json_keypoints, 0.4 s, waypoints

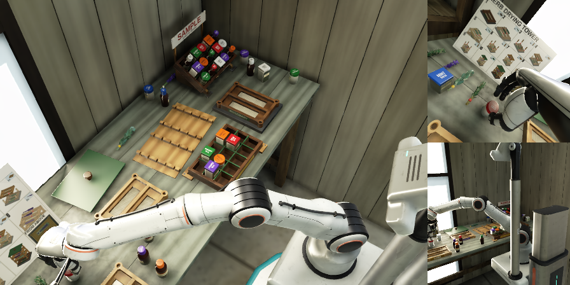R 705 498 89, 0 0 -100, 100 10 0, 46, tips 21 33 177, 34 100 178, 9 100 178, -14 57 94, -31 55 85. Base. Camera 60 653 1288, 35 -52 -78, -83 -55 -1
{"arm": {"points": [705.4, 498.3, 209.1, 672.4, 494.7, 89.2, 737.7, 501.1, 89.0], "thumb": [21.0, 32.9, 176.7], "index": [33.8, 99.6, 177.8], "middle": [9.0, 99.8, 178.2], "ring": [-14.1, 57.1, 94.0], "little": [-30.6, 55.5, 84.6]}, "base": [0.0, 0.0, 0.000]}

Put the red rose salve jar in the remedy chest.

{"arm": {"points": [705.4, 496.8, 184.4, 672.2, 493.1, 64.5, 737.9, 499.6, 64.3], "thumb": [21.1, 32.3, 176.7], "index": [33.7, 99.1, 177.8], "ring": [-14.2, 57.1, 94.1], "little": [-30.3, 55.6, 84.6]}}
